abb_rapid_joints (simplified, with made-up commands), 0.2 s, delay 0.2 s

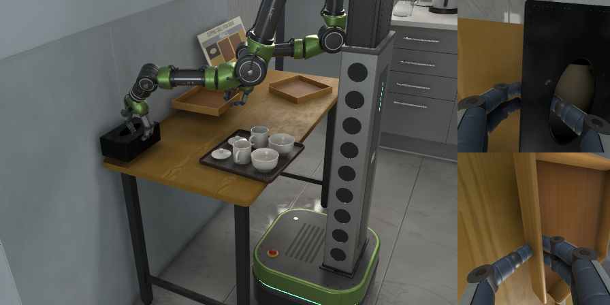R joints -25 -7 95 3 -93 25, 447 -79 63, 56 0 -83, 83 0 56, 3, tips 0 -10 144, 12 11 146, -12 11 146. L joints 20 11 78 16 -52 154, 575 378 88, 0 0 -100, 100 0 0, 26, tips 0 21 144, 12 -22 146, -12 -21 146. Torso joints 725. Base. Camera -438 1542 826, 43 -77 -48, -88 -47 -3
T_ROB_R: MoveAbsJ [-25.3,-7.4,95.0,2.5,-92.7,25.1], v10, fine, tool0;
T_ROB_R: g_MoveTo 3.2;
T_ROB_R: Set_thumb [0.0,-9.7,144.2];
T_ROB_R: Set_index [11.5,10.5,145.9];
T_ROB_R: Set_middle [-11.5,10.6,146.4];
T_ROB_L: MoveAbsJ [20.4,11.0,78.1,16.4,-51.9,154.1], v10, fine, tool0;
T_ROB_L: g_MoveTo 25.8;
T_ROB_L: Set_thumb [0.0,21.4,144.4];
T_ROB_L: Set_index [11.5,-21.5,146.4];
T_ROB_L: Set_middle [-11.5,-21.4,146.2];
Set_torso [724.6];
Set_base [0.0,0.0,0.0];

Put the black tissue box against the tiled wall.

T_ROB_R: MoveAbsJ [-24.3,-4.7,87.1,1.7,-86.7,24.0], v200, fine, tool0;
T_ROB_R: g_MoveTo 0.0;
T_ROB_R: Set_thumb [0.0,7.6,136.9];
T_ROB_R: Set_index [11.5,-14.4,130.9];
T_ROB_R: Set_middle [-11.5,-11.8,133.8];
T_ROB_L: MoveAbsJ [21.8,11.6,77.2,19.5,-53.2,151.4], v80, fine, tool0;
T_ROB_L: g_MoveTo 11.3;
T_ROB_L: Set_thumb [0.0,15.1,142.6];
T_ROB_L: Set_index [11.5,-15.8,145.0];
T_ROB_L: Set_middle [-11.5,-15.7,144.9];
